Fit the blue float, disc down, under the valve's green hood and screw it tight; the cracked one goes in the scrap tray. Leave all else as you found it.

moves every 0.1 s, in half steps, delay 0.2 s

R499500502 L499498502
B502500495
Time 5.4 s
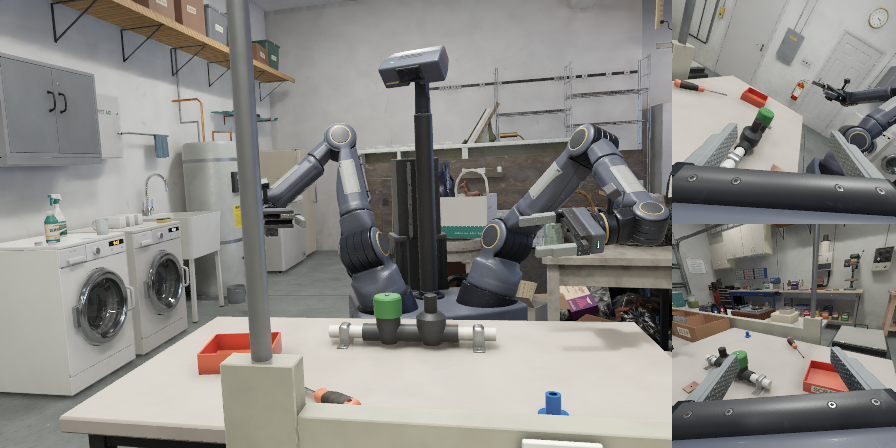C505 R465532575531507405405495468110e504482656 L595540525401507508504460592110e657495588

B505500481
L500500500 B511499463
B515498446
B519498436
R500500500 B519498434
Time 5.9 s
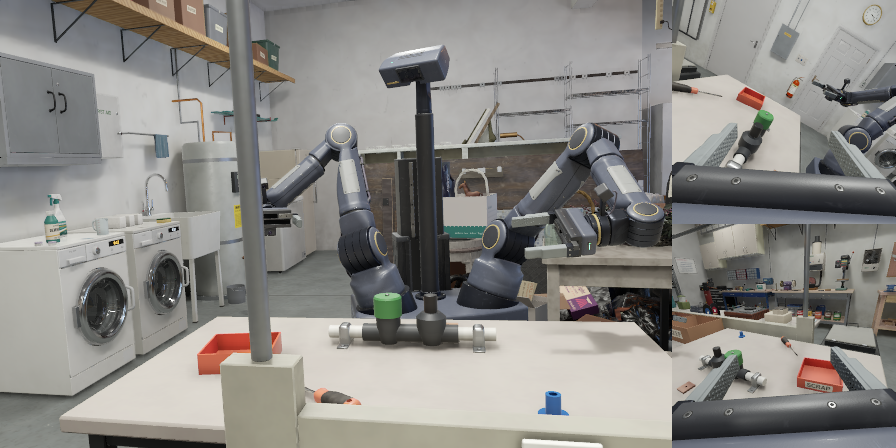C505 R459532581522507403403495477110e506482658 L585540519402507517513460591110e652495575

B518498437
B515498446
B511499461
R501498503 B506499479
hold
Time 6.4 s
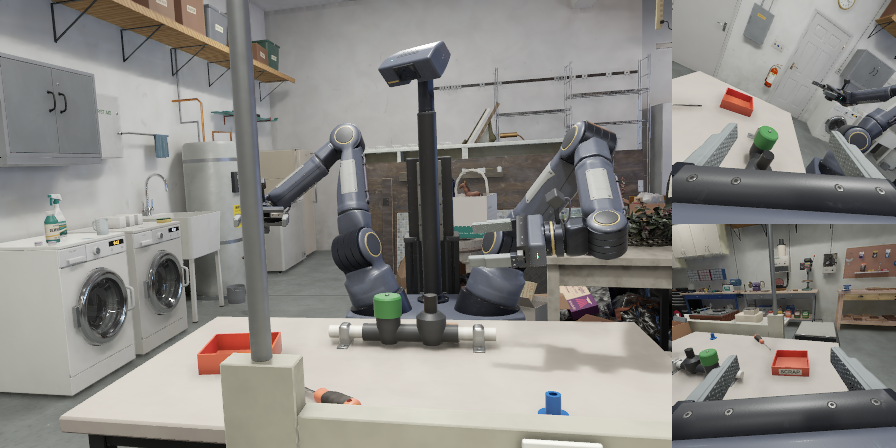C505 R449532594503507400400495497110e510482661 L559540509407507536531460586110e637495551

hold
hold
hold
hold
hold
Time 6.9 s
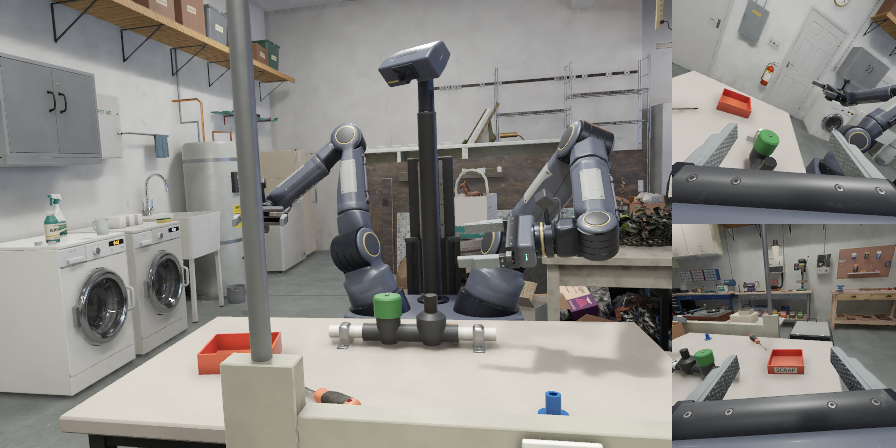C505 R449532595502507400400495498110e510482661 L558540509407507537531460586110e636495550

R509508471504496502460
R518518438506492501460
R525526412510490502460
R528530405510488502460
R531532400512488503463
R531532395512488503500
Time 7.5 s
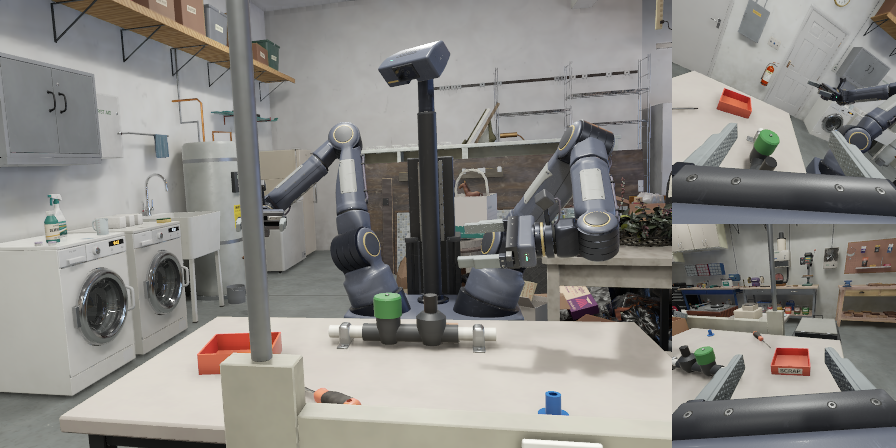C505 R452536582507512401400494492082e506481658 L558540509407507537531460586110e636495550

R531530395512488503500
R530530397512488503500
R530532397512488503500
R529530399512488503500
R530530397512486503500
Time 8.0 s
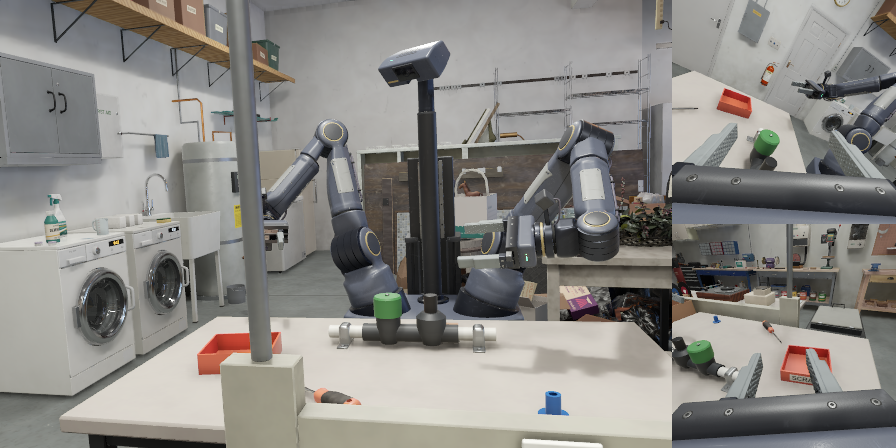C505 R460544555518523404402493480052e492478647 L558540509407507537531460586110e636495550

R530530397510486502500
R529530399510488502500
R527530398512488503500
R527528398512488503500
R528530396512488503500
